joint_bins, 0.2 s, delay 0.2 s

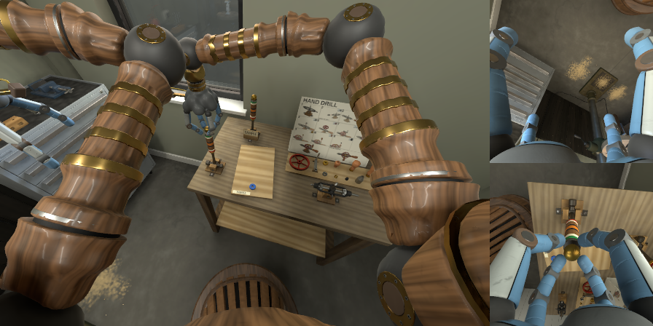R joints 10 109 -106 84 112 -77 132, 694 94 273, 0 0 -100, 45 -89 0, 36, tips 0 -27 179, 27 0 179, 0 29 178, -27 0 178. L joints -21 104 71 116 -108 -101 -44, 489 533 427, 5 1 -100, -56 -83 -4, 195, tips 0 110 179, 110 0 179, 0 -110 179, -110 0 179. Torso joints 304. Camera 113 -6 761, 61 -7 -79, -10 -99 0

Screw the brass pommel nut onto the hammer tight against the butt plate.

129 122 135 129 120 123 57 46 128 128 128 128 128 128 128 128 128 128 128 128 128 128 128 128 128 128 128 255 128 128 128 128 128 128 128 128 128 128 128 128 128
